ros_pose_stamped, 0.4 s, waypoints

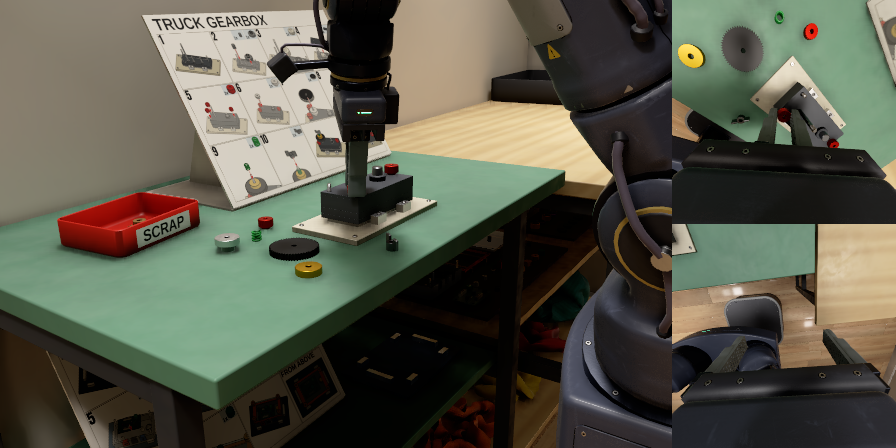R 266 -276 218, 0 0 -100, 0 -100 0, 110. L 446 85 66, 15 -12 -98, 68 -71 19, 18. Camera -22 703 263, 60 -74 -31, -78 -62 -3
right_pose: {position: {x: 0.2663, y: -0.2763, z: 0.2176}, orientation: {x: -1.000, y: 0.000, z: 0.001, w: 0.000}}
right_gripper: {position: 0.1100}
left_pose: {position: {x: 0.4463, y: 0.0846, z: 0.0658}, orientation: {x: 0.924, y: 0.370, z: 0.047, w: 0.083}}
left_gripper: {position: 0.0183}

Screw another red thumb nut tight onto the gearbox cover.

right_pose: {position: {x: 0.2663, y: -0.2762, z: 0.2175}, orientation: {x: -1.000, y: 0.000, z: 0.000, w: 0.000}}
left_pose: {position: {x: 0.4460, y: 0.0848, z: 0.0653}, orientation: {x: 0.986, y: 0.134, z: 0.069, w: 0.075}}
left_gripper: {position: 0.0099}
